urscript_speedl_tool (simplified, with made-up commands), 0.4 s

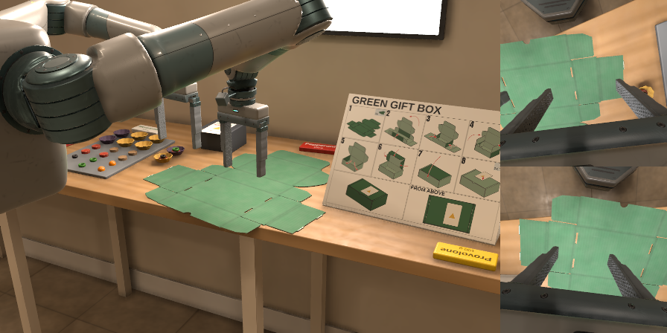R -30 519 1301, -1 100 -1, -76 0 65, 100. L -211 493 1454, 0 100 0, -76 0 65, 128. Base. Camera 633, -1 37 93, 100 3 0

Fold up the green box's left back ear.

right: speedl(in_tool([-0.038, 0.061, 0.125, 0.00, 0.00, 0.00]), a=5)
right: rq_move(56)
left: speedl(in_tool([0.000, 0.001, 0.000, 0.00, 0.00, 0.00]), a=5)
left: rq_move(0)
set_base([0.000, 0.000, 0.000])
